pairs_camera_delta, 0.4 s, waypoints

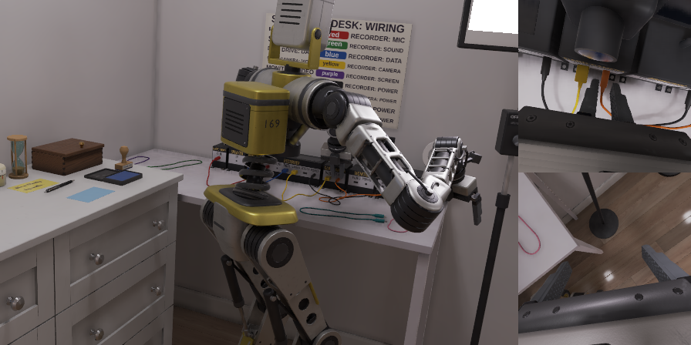R 523 107 1516, 28 79 54, 66 25 -71, 110. L 287 7 2090, 9 78 62, 92 17 -35, 19. Base. Camera 1346, 8 -96 -26

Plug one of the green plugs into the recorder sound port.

R: position x=+0 y=+0 z=+0 | L: position x=-41 y=-33 z=-16 rotation rx=+0.4 ry=-13.5 rz=-3.3 grip=+3
